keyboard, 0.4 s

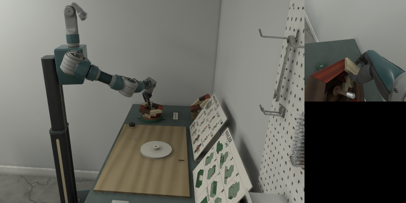R -37 683 1806, 18 98 9, -41 -1 91, 17, tips 15 25 124, 15 68 125, 7 45 62, -11 42 56, -22 42 51. Base. Camera 1648, 0 35 94, 100 0 0

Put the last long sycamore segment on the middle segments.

> f7 s1 x15
